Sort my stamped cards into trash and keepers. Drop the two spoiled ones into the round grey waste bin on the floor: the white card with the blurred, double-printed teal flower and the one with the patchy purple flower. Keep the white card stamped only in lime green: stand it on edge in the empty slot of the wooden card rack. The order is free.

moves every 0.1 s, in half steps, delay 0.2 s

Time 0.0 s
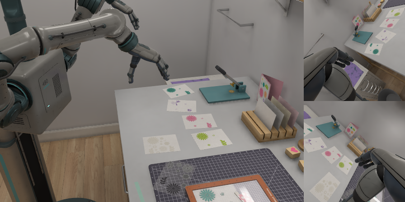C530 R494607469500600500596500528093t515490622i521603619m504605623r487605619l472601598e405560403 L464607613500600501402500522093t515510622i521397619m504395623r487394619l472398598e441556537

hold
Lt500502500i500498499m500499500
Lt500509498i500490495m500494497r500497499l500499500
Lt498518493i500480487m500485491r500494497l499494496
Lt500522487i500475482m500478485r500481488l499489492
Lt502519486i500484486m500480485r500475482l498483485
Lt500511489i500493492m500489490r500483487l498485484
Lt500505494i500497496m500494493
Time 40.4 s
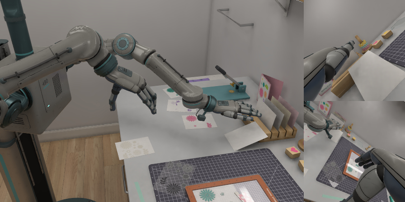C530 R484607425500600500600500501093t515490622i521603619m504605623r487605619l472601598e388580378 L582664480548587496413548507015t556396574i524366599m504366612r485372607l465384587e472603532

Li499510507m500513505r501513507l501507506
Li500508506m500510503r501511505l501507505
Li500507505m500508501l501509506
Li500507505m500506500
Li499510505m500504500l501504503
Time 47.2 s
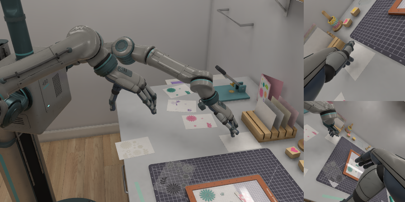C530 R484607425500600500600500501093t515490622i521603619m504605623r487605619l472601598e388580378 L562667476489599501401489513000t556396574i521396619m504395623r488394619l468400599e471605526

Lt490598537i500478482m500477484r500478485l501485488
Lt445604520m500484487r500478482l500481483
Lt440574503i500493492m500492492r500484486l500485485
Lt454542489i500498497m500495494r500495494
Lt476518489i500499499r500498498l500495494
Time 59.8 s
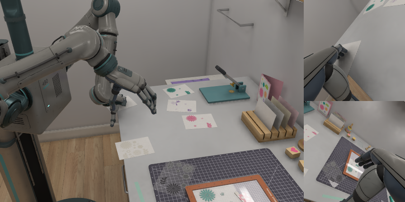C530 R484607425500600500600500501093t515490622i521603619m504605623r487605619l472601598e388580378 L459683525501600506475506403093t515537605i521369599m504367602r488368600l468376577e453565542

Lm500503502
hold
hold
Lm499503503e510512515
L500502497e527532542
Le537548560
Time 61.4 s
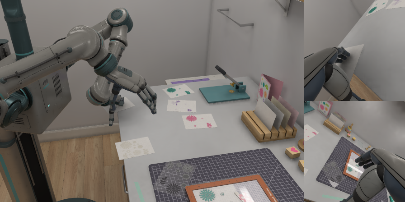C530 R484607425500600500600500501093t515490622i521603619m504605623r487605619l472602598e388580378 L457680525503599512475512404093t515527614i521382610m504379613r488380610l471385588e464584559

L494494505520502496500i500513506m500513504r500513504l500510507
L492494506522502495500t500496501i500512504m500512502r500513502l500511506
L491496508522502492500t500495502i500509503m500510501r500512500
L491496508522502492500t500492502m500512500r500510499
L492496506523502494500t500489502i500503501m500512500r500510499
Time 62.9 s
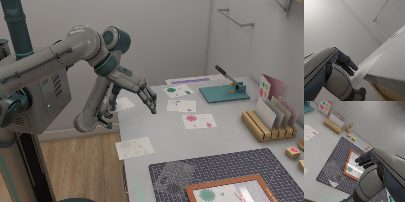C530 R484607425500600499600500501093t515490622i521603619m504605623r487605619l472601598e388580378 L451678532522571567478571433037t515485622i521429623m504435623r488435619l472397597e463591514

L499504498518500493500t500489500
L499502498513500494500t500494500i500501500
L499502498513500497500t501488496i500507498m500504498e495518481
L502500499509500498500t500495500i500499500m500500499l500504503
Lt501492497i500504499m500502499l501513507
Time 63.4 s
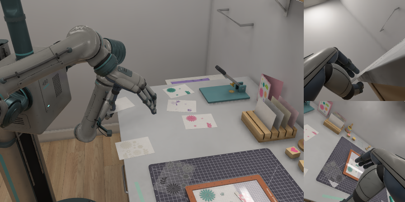C530 R484607425500600500600500501093t515490622i521603619m504605623r487605619l472601598e388580378 L451679532526556579483583447017t515471622i521439623m504438623r488438619l471396596e459598502

L500502500t502484494i499508498m500504499l501523510
Lt503473486i499517495m501509497l501531508
L500500500t502480490i499512496m501507497r500502500l500530505
L500498500t501490496i500510497m500505499r500509500l501527501
L500498500t500494498i500506498m500503500
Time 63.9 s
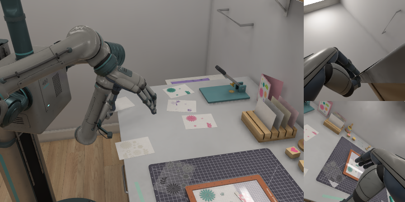C530 R484607425500600500600500501093t515490622i521603619m504605623r487605619l472602598e388579378 L451679532526553580483585449000t516458618i520445621m504443621r488438619l472423607e459599502

L500498500t500495498i500505498m500502500l501509499
L500496500500500500500
Lt501492498i500506498m500503500r500504500l500503499
L500498500t501493498
L500496500
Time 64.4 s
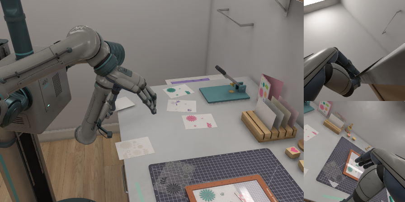C530 R484607425500600500600500501093t515490622i521603619m504605623r487605619l472602598e388579378 L451678532526553580483585450000t516460619i521445621m504445622r488446620l473445607e458598502

L500496500t500492497i500507498m500503499r500503499l500502500
L500494500
L500490500
L500484497502500499500t500491497i499506498m500503499l500501500
L498474494l500501500
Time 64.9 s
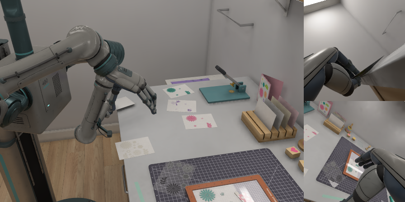C530 R484607425500600500600500501093t515490622i521603619m504605623r487605619l472602598e388579378 L451677532526553580483585450000t516460620i522446621m504446622r487449620l472448607e458597502

L498464491503500500500
L499460493504500499500
L506458492502502499500
L519458495498506501500e480450514
L536460499495510504500e485448526
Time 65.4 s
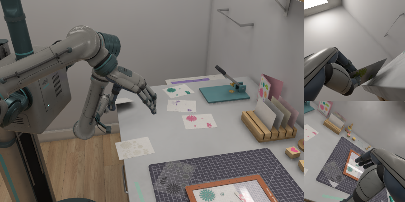C530 R484607425500600500600500501093t515490622i521603619m504605623r487605619l472601598e388579378 L451669531527551581484586451000t516459620i521446621m504447622r487450619l472450606e455589501

L554464502494514505500e483444533
L566466505492518506500
L573468504490520506500
L572472502490518506500
L564476501491516505500
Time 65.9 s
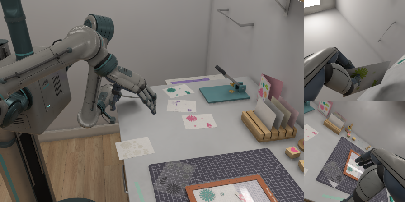C530 R484607425500600500600500501093t515490622i521603619m504605623r487605619l472602598e388580378 L462658530534556575475583449000t516458620i521446621m504447622r487450619l472450606e450574509

L548482501493514504500
L533488501494510502500
L518494500
L507498499500502500500
L502500499500502500500
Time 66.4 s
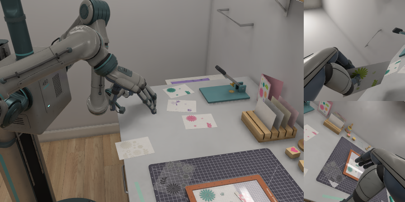C530 R484607425500600500600500501093t515490622i521603619m504605623r487605619l472601598e388580378 L478652530541564565464577447000t516458620i521446621m504447622r487450619l472450606e446564520

hold
hold
L506498501499502498500i500505498m500502499
L516498497496506498500t501493498
L530496493495510497500i500504499
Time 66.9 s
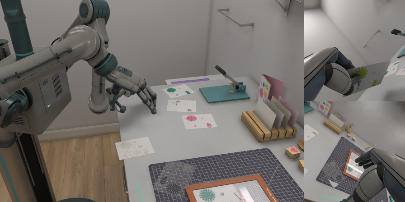C530 R484607425500600500600500501093t515490622i521603619m504605623r487605619l472601598e388580379 L479652530542564564463577447000t516458620i521446621m504447622r487450619l472450606e446564520

L545494491492516496500t500494498
L563492489488522495500
L575492487485526494500
L582492486484530493500
L585492484482532494500
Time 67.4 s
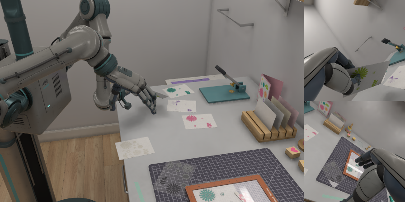C530 R484607425500600500600500501093t515490622i521603619m504605623r487605619l472601598e388580379 L492650527553567552459574447000t516458620i521446621m504447622r487450619l472450606e446562524

L585494484482532494500
L587494485481534495500
L587494485481534495500e515508571
L587494485481532495500
L587494485480532498500
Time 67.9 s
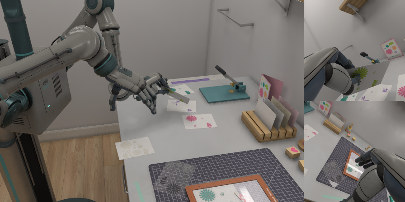C530 R484607425500600500600500501093t515490622i521603619m504605623r487605619l472602598e388580378 L516648522568570522447567449000t516458620i521446621m504447622r487450619l472450606e448561538

L587494485482534500500
L585494484480534501500
L585492484480532501500
L585492484480532501500
L588490481480532504500
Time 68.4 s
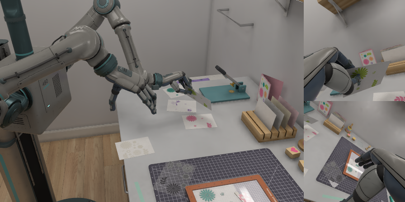C530 R484607425500600500600500501093t515490622i521603619m504605623r487605619l472601598e388580378 L540646516570571489433560456000t516458620i521446621m504447622r487450619l472450606e452567557

L590488482481532505500
L590484482480532507500
L588480481481530508500
L589476478482530510500
L589472478482530513500
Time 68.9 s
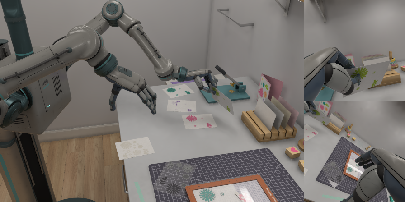C530 R484607425500600499600500501093t515490622i521603619m504605623r487605619l472601598e388580378 L566641510557569455418548470000t516458620i521446621m504447622r487450619l472450606e458582571

L590468477482528515500
L580466477484524516500
L567466478489520515500
L550470482491514511500
L534478485494508508500
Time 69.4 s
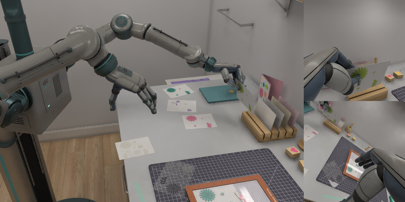C530 R484607425500600499600500501093t515490622i521603619m504605623r487605619l472601598e388580379 L585633505536567435407534485000t516458620i521446621m504447622r487450619l472450606e466591563

L518488490497504505500
L506494495498502501500
hold
hold
L500502500
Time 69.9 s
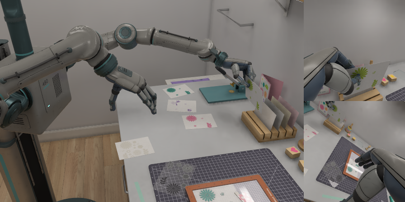C530 R484607425500600499600500501093t515490622i521603619m504605623r487605619l472601598e388580379 L591629502527567431405529490000t516458620i521446621m504447622r487450619l472450606e471599551

L501510502497500497500m500503499r501500500
L500522503496500493500
L500538503495502488500
L500550503494504487500
L501550504493502488500
L501546504495502491500
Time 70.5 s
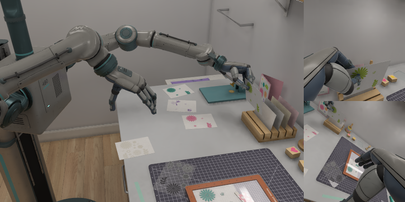C530 R484607425500600500600500501093t515490622i521603619m504605623r487605619l472602598e388580378 L591634502531563429406533489000t516458620i521446621m504448622r488449620l472450606e471603555

L500540503
L498534501499500498500
L500522500
L500516500
hold
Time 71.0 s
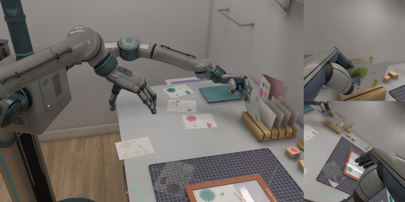C530 R484607425500600500600500501093t515490622i521603619m504605623r487605619l472601598e388580378 L592645503534559427409539490000t516458620i521446621m504448622r488449620l472450606e472615558

hold
L500500500
hold
hold
L502498499
L502496499503498500500
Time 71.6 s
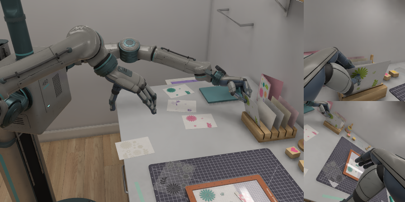C530 R484607425500600500600500501093t515490622i521603619m504605623r487605619l472601598e388580379 L592648503534559426409539489000t516458620i521446621m504448622r488449620l472450606e472617558

L503494500
L501496502503498500500t500495498r499499500
hold
Lr500501499
L501500502
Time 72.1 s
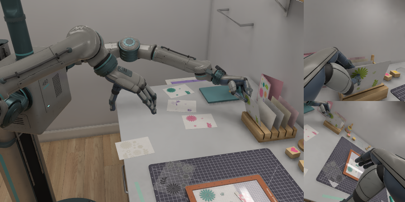C530 R484607425500600500600500501093t515490622i521603619m504605623r487605619l472601598e388580379 L592647503535560428409539489000t516458620i521446621m504448622r488449620l472450606e472616558

hold
hold
hold
L500504500500502500500m501502499r500499500
L502506499
L502508499
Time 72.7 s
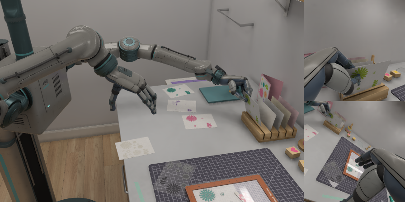C530 R484607425500600500600500501093t515490622i521603619m504605623r487605619l472601598e388580379 L592647503535560428409539489000t516458620i521446621m504448622r488449619l472450606e472615558

L502510499501500502500
L502512499
L502512499
L501500502
L500498503
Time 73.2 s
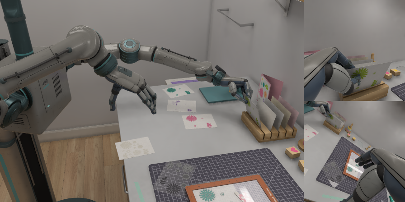C530 R484607425500600500600500501093t515490622i521603619m504605623r487605619l472601598e388580379 L593649503534561428408539490000t517458620i521446621m505447622r488448619l472450606e472617556

L500500503
hold
hold
hold
hold
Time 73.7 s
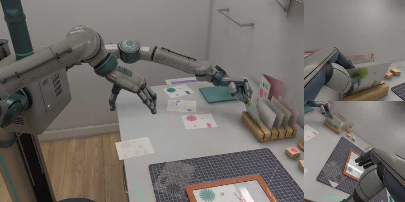C530 R484607425500600500600500501093t515490622i521603619m504605623r487605619l472601598e388580378 L593649503534561428408539490000t517458620i521446621m505447622r488448619l472450606e472617556

L499500498501498502500
L499500496503496503500
L499498493504496502500
L499500493504496502500
L499502496501498502500
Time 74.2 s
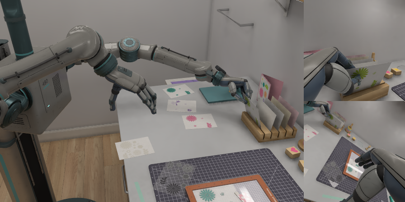C530 R484607425500600500600500501093t515490622i521603619m504605623r487605619l472602598e388580378 L592649503534562430408538488000t517458620i521446621m505447622r488448619l472450606e472615556

L500504500
L500508500
L501506502
hold
L500500500
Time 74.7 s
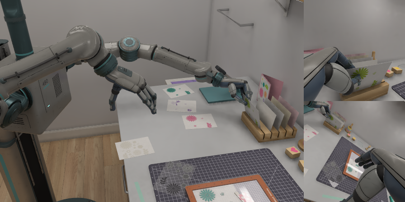C530 R484607425500600500600500501093t515490622i521603619m504605623r487605619l472601598e388580379 L592650502535563431408537488000t517458620i521446621m505447622r488448619l472450606e472615556

hold
hold
L501502502497500500500
L503506503
L505508503497500500500
L507508499
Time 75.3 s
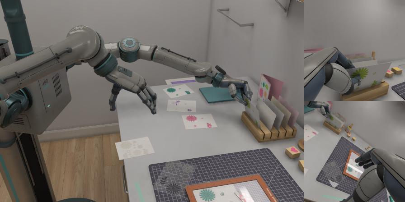C530 R484607425500600500600500501093t515490622i521603619m504605623r487605619l472602598e388580378 L593651502535562430408537487000t517458620i521446621m505447622r488448619l472450606e473616556

L507506499
L509506498
L510506499500500497500
L509508498501502494500
L506508498501502492500
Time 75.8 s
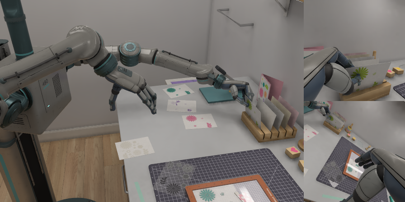C530 R484607425500600500600500501093t515490622i521603619m504605623r487605619l472601598e388580379 L595652502535561429408538487000t517459620i521446621m505448622r488448619l472450606e473620551

L505510496501500489500
L504510499501500486500
L503510500501500486500i500503499
L503508500501500489500
hold
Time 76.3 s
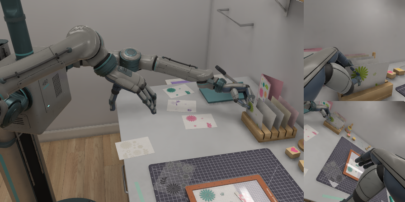C530 R484607425500600500600500501093t515490622i521603619m504605623r487605619l472602598e388580379 L596655502540559430412546488000t517459620i521446621m505449621r488448619l472450606e473625549

hold
hold
Lt499495498i499503499
Lt500498499i500501499
Lt500501500i500499500m500499500r500499500l500499500
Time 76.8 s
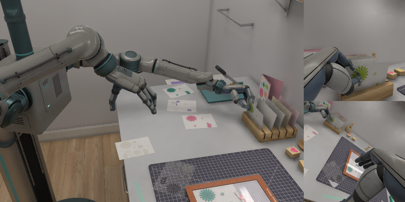C530 R484607425500600500600500501093t515490622i521603619m504605623r487605619l472601598e388580379 L596655502542557430414549488000t518459621i522445621m505450621r488448619l472450606e473628548

Lt500503500i500497501m500497500r500497500l500497501
Lt500505500i500495501m500494500r500494500l500495501
Lt499514501i500486502m500487501r500489500l499482502
Lt498511501i500489501m500486501r500491500l500485501
Lt498507501r500490500l500490500
Lm500494501r500493500l501495500
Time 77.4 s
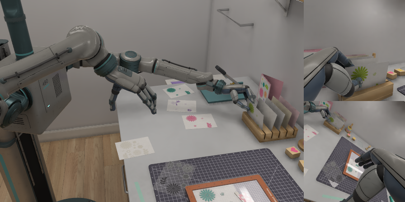C530 R484607425500600500600500501093t515490622i521603619m504605623r487605619l472601598e388580378 L596655502542557430414550488009t518465621i521439623m505443621r488442619l472443608e473628548

Ll500497500
Lt499500500
L499496506i500501500
L497488513l500498500
L495478522
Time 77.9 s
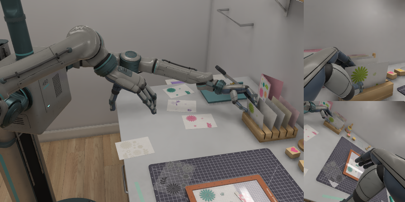C530 R484607425500600500600500501093t515490622i521603619m504605623r487605619l472601598e388580379 L596655502542557430414550488026t516473622i521431623m505432623r488432619l472430608e473628548

L490470529
L488460536
L487450537
L484440537
L483436535
